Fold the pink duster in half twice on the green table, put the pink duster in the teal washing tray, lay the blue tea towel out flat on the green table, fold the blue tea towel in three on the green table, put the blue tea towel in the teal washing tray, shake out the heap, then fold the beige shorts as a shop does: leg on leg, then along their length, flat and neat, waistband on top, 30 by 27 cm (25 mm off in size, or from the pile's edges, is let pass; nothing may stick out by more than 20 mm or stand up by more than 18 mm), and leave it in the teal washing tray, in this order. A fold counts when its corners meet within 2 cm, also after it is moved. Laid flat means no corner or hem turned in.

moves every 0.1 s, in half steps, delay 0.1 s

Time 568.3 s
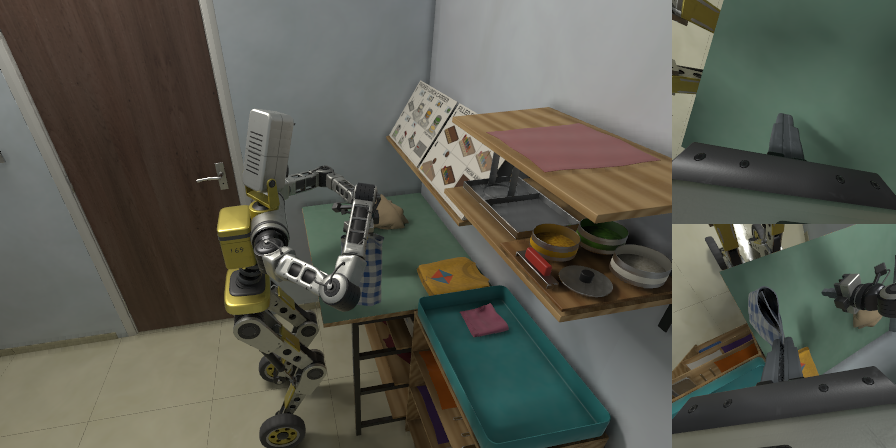C532 R515681511499593538497462593004e495672435 L510742578488599493586514549000e479687644

hold
R500500500
hold
hold
hold
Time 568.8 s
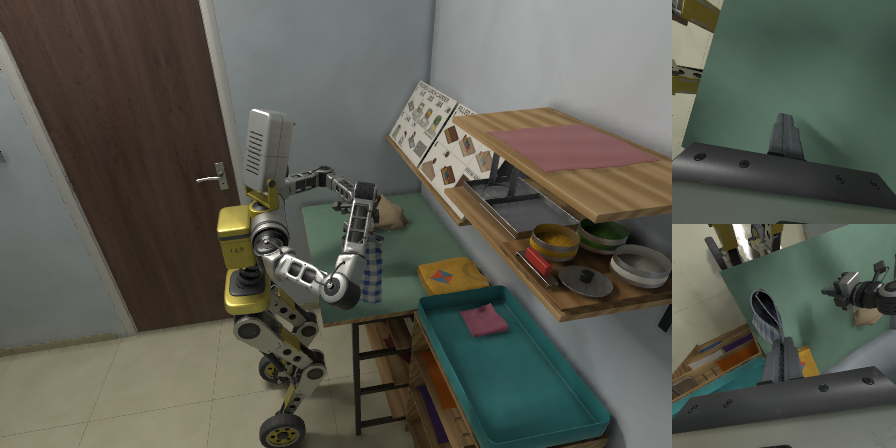C532 R515681510499593538498462593004e495672435 L510742578488599493586514549000e479687644

hold
hold
hold
hold
hold
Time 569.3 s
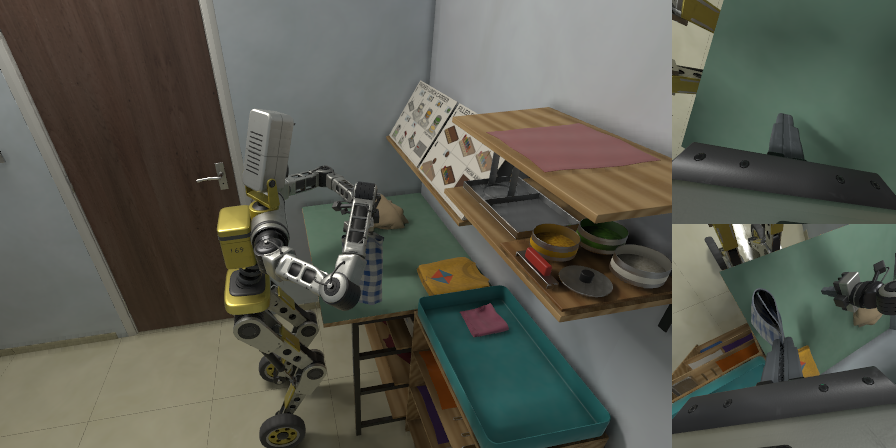C532 R515681510499593538498462593004e495672435 L510742578488599493586514549000e479687644

hold
hold
hold
hold
hold
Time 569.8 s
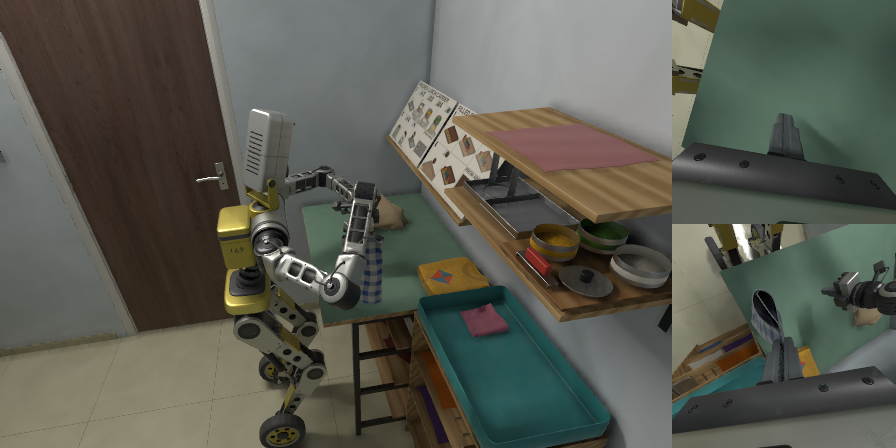C532 R515681510499593538498462593004e495672435 L510742578488599493586514549000e479687644

R499500498 B500500502
R498500494500502500500 L499500503 B501500504
R495500493 L498500505 B501500507
R495500493498502501500 L497500508502498499500 B502500510
R492500492498502501500 L497500508 B502500512
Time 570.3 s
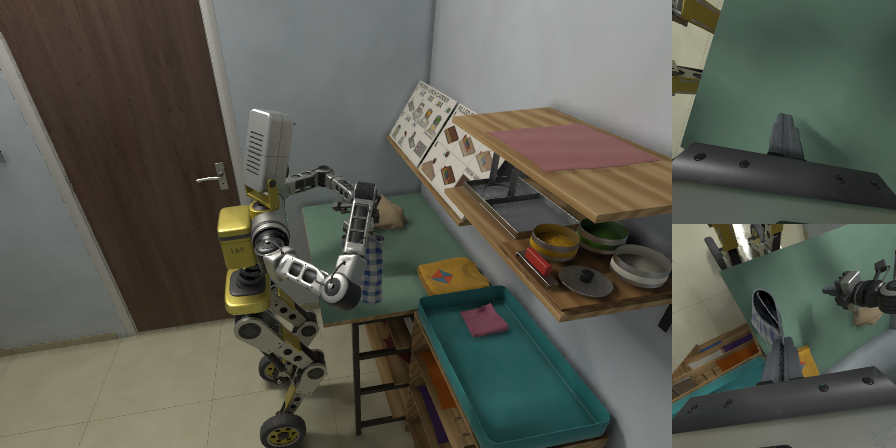C532 R515681511499593538497462593004e496672435 L509742580488599493586514550000e477687645

R491500489500504500500 L497500508500498500500 B503500514
R490500482500506500500 L496500506 B503500517
R489500481500506500500 L496500506500496500500 B503500519
R487500480500506500500 L496500506 B503500520
R485500476500506500500 B504500521
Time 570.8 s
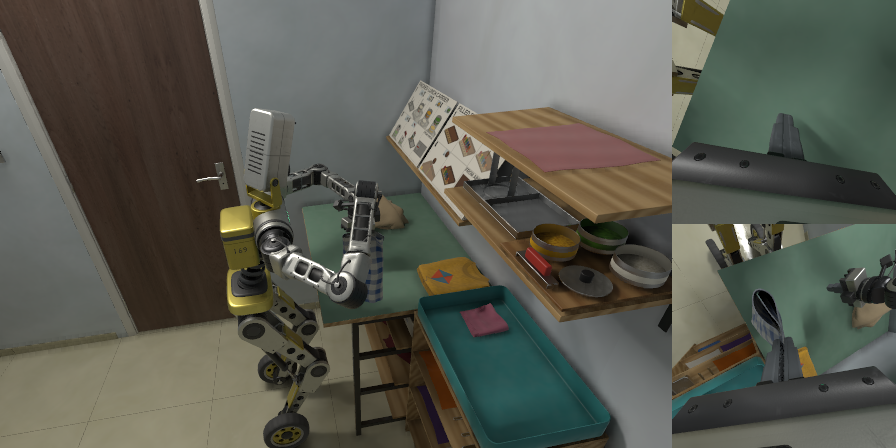C532 R516681513498593537496463593004e500672436 L507742587489599492581514557000e471687650

R485500471498508501500 L499500503 B504500522
R485500471499508503500 L499500503 B504500523
R484500472500508500500 L497500503500498500500 B504500523
R485500470500508500500 B504500522
R484500468500508500500 B504500522
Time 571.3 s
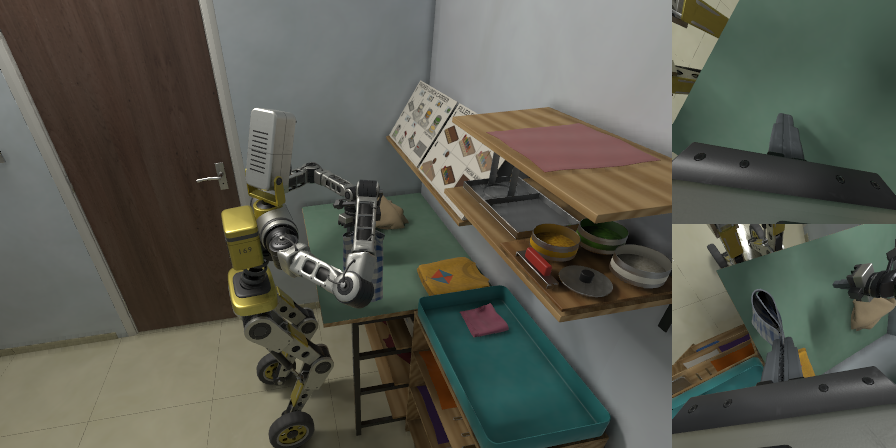C532 R516681514498593537494462593004e504673437 L504742595490599491575514564000e463687655

R485500470498508501500 L502500499 B504500521
R485500471498508501500 B504500520
R488498472500508500500 L502500499500502500500 B503500519
R486500473500508500500 L503500497 B503500517
R487500475500508500500 L502500495 B502500515
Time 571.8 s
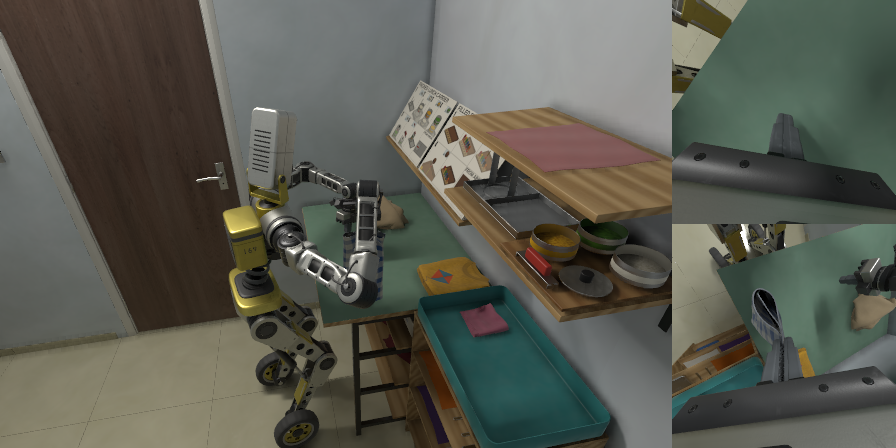C532 R516681514498593537494462593004e507674437 L502742602490599490570514570000e455687658

R490500478500508500500 L505500496500502500500 B502500512
R491500480498506501500 L505500496 B502500510
R493500483498504501500 L504500494500502500500 B502500507
R494500487500504500500 L504500494500502500500 B501500504
R495500489 L506500493500502500500
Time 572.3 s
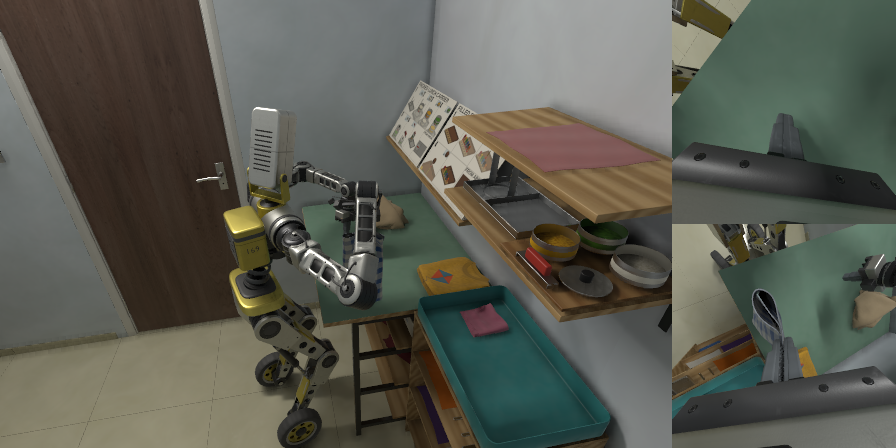C532 R516681512498593537496463593004e506674436 L501742605491599490568514572000e453687659

R497500493500502500500 L506498493500502500500
R499500494 L505500496500502500500
R499500498500502500500
hold
R500500500
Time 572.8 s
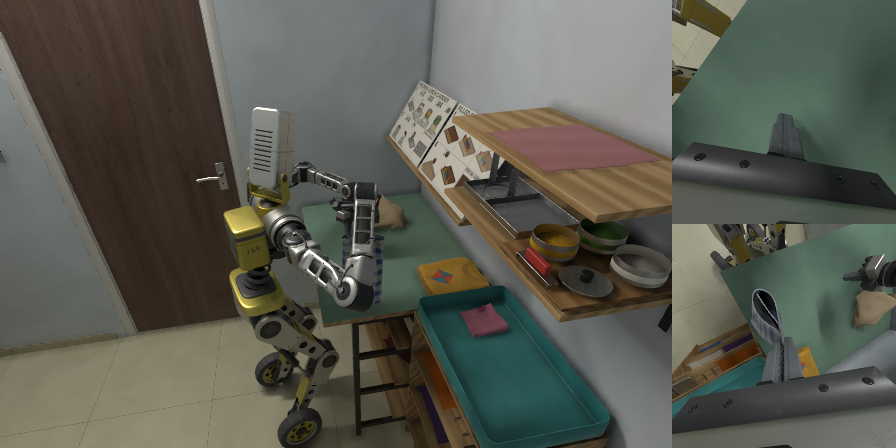C532 R515681511499593538498462593004e504674435 L502742604490599490569514571000e454687658

hold
hold
hold
hold
hold
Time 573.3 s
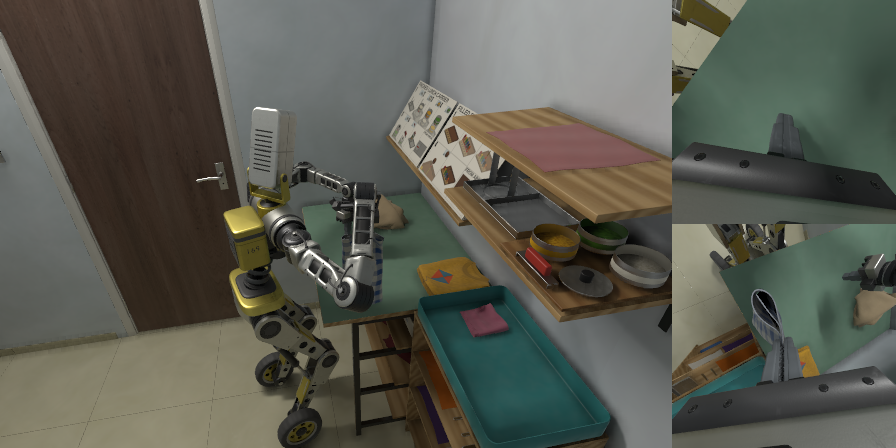C532 R515681511499593538498462593004e504674435 L502742604490599490569514571000e454687658

hold
hold
hold
hold
hold
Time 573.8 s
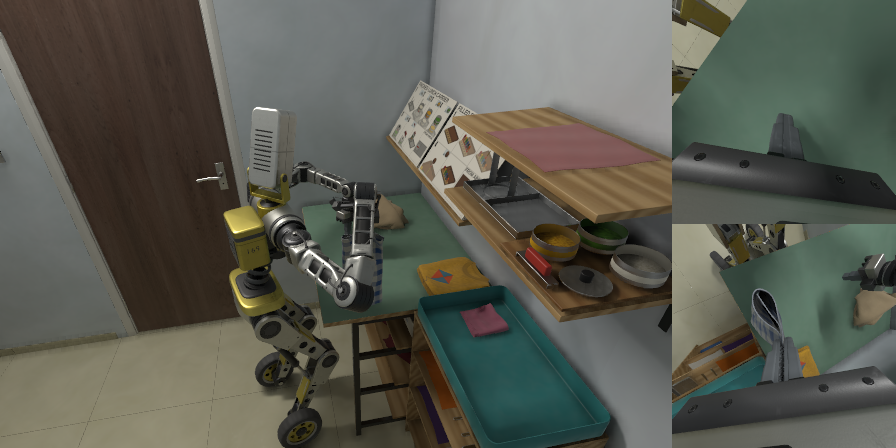C532 R515681511499593538498462593004e504674435 L502742604490599490569514571000e454687658

hold
hold
hold
hold
hold
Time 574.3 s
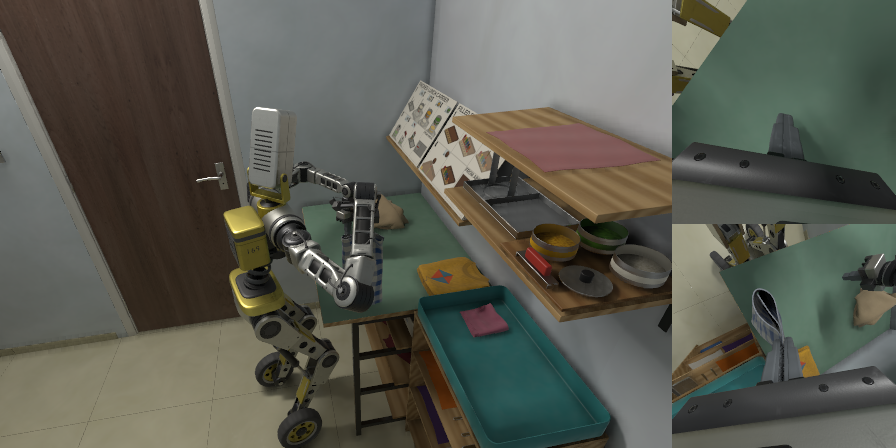C532 R515681511499593538498462593004e504674435 L502742604490599490569514571000e454687658

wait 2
R501496497500506500500
R503494492500512500500
R508490488500516500500
R511488484502520499500
R513488484502524499500
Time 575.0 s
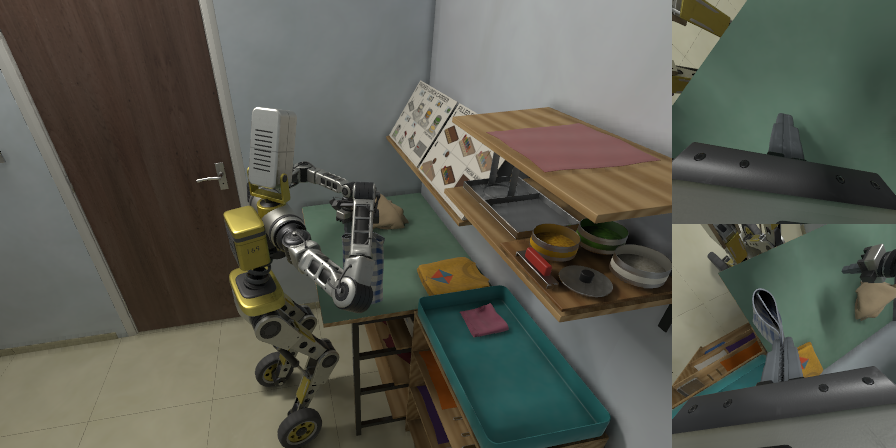C532 R516679509502593538505462592004e503674434 L502742604490599490569514571000e454687658

R512488482502526499500
R514488481500526500500
R516488482500526500500
R516488482502524499500
R518488481502524499500
